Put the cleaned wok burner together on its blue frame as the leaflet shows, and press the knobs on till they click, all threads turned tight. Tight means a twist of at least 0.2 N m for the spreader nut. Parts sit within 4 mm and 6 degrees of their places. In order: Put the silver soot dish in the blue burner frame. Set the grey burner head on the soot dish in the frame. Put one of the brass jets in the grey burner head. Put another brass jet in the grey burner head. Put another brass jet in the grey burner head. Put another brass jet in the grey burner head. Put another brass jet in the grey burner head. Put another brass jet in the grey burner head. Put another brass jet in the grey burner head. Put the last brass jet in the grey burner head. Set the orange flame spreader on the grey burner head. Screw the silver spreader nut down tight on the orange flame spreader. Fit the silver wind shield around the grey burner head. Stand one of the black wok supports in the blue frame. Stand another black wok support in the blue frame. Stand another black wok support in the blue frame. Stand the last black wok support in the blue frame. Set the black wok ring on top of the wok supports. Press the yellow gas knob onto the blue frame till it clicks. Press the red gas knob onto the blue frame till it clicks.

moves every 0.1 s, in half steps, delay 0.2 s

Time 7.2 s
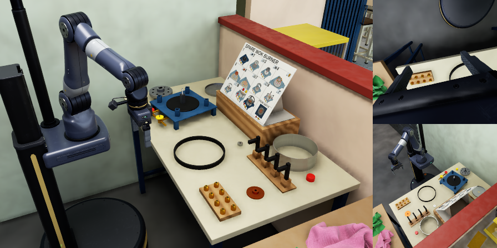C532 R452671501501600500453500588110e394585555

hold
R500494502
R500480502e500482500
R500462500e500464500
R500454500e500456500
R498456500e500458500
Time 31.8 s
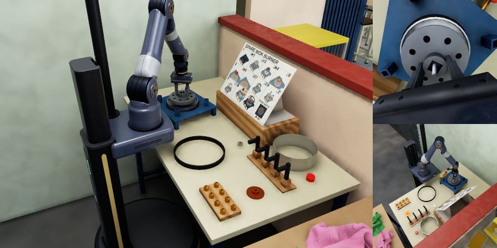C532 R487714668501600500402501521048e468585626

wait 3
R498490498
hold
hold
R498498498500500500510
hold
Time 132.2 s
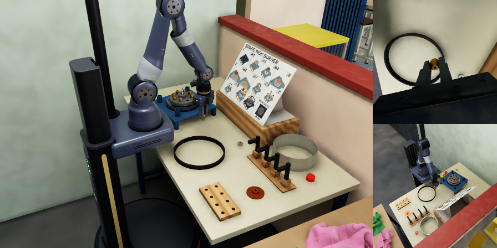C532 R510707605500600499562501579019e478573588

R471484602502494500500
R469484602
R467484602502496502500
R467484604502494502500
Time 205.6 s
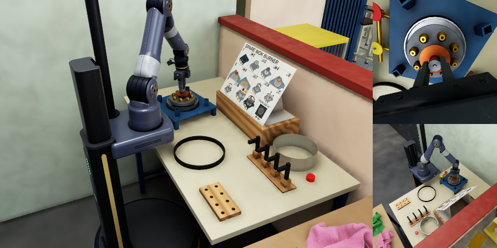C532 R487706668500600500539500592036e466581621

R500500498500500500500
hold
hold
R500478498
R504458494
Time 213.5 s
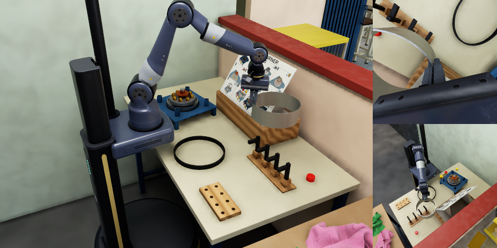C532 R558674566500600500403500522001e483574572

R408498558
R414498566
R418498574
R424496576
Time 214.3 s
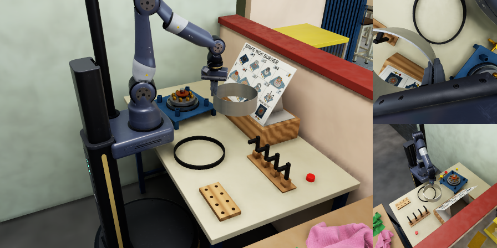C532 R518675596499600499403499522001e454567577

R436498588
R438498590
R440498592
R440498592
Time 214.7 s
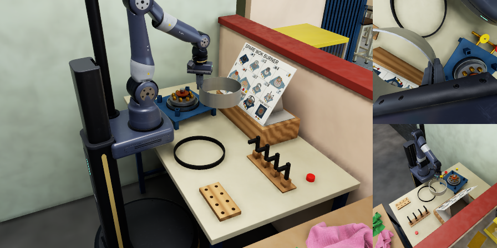C532 R503675615499600499403499522001e449566577

R440498594
R440498592
R438498594
R438498592
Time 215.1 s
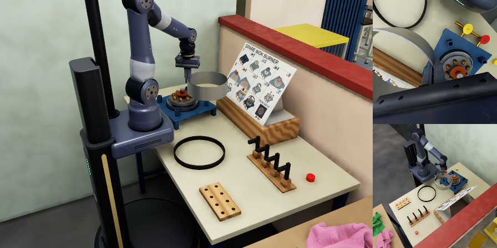C532 R491675632499600499403499522001e451567581

R438500594
R440504592
R440512592
R444530586
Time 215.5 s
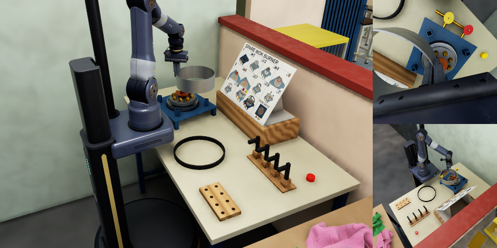C532 R477676652499600499403499522001e453568591

R448550578
R460574560
R472590542
R488592520
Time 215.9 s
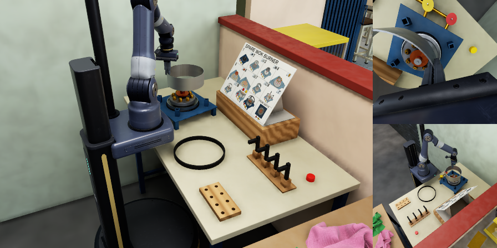C532 R465684669498600500403499522001e453573609

R498584506
R500564500
R500544498
R502522498
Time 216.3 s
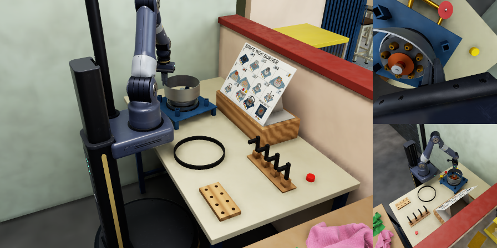C532 R463705674498600500403498522001e455580622

hold
hold
hold
R500496498500500496500
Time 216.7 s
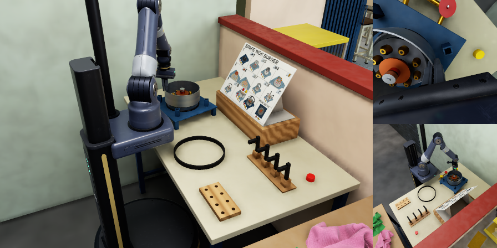C532 R463708674498600500403498523001e455582625

R500498498
R500508496500500496500
R502518494500500494500
R502520492
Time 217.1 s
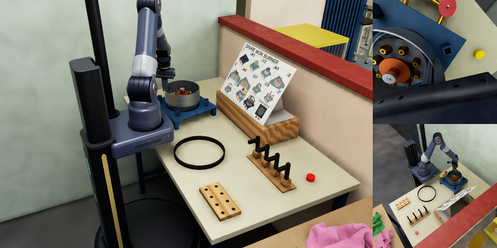C532 R463709674499600500403499523001e455582625

R502518494500500496500
R502514494
R500510496
R500508496
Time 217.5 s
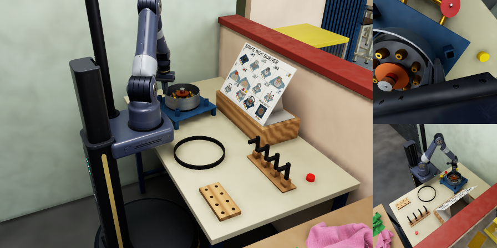C532 R463714673501600500403501522001e455584628

R502506498500500496500
R502502498
hold
hold
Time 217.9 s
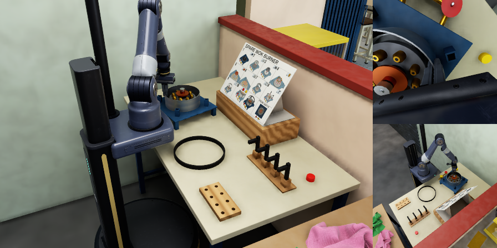C532 R463716673501600500403501522001e455585630

hold
hold
hold
R504498496
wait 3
R502500498500500500513
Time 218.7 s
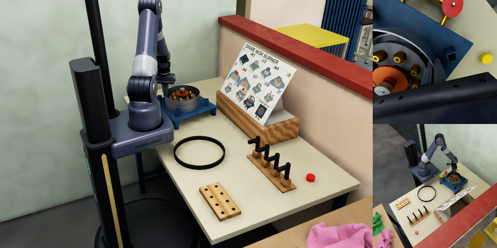C532 R463716672501600500403501523001e456585630

hold
hold
hold
hold
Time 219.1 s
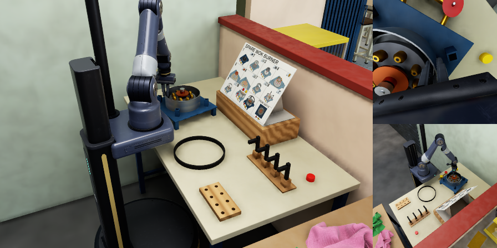C532 R463716673501600500403501523014e456585630

hold
R500478498
R500458498
R500444496
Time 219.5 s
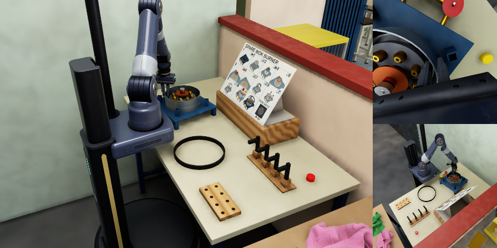C532 R463713673501600500403501523014e455585628

R504434492
R520426474500504500500
R536430454500508500500
R552446434500512500500
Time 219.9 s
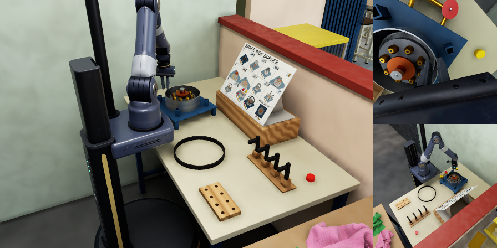C532 R465701670501600500403501524014e454577617

R560468420498512500503
R566486414498514500500
R568498412500514500500
R566502412500514500500
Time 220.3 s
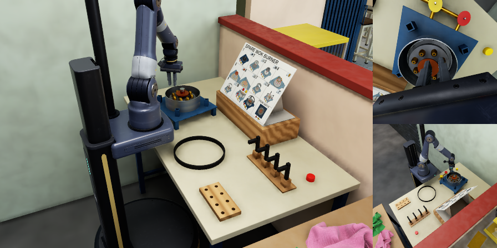C532 R478693654501600500405501533017e457571602

R566504414498514500500
R566504414498514500500
R568504412500514498503
R568506412500514498500
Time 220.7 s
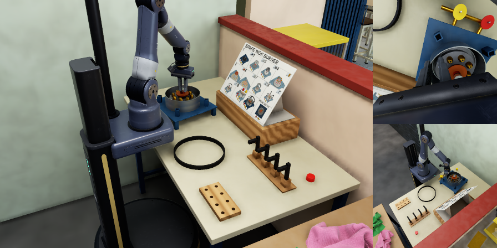C532 R494694634500600500410500543017e461569594

R568506412498514500500
R566506414498514500500
R566504414498514498500
R568504414498514498500
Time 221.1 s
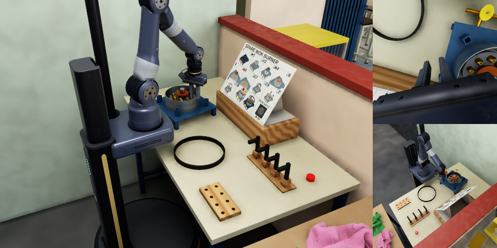C532 R507695617500600500414500552020e465569588

R568506414500514498503
R566506414500514500500
R568506412498516500500
R568506412498516500500
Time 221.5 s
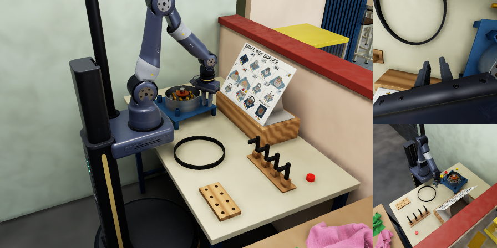C532 R523696597500600501421500562023e472570583

R568506414498514498500
R568506414498514498500
R566506414498514500500
R568506412498514500503
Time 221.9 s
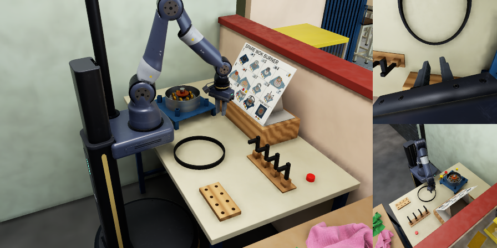C532 R538697578500600500429500570023e482574577

R568506412500514500500
R568506414500514500500
R566506414498514498500
R566506414498514498500
